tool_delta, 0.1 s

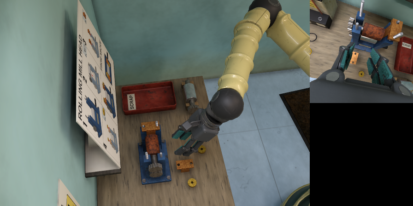R 52 974 485, -50 86 -7, -12 1 99, 47. Camera 1143, -3 84 55, 100 4 0

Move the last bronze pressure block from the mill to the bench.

R535514475500500500500
